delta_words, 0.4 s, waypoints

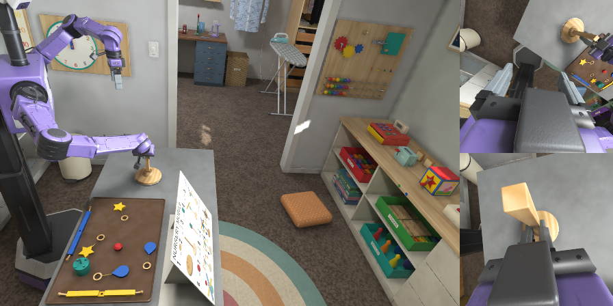R -318 839 1144, -5 77 63, 100 -1 9, 15. L -487 540 1308, 0 100 0, 47 0 -88, 94. Base. Camera 992, 7 56 83, 99 -12 0

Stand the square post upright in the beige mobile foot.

R down 6 away 2 tipaway 0 close 15 L right 0 B500500500
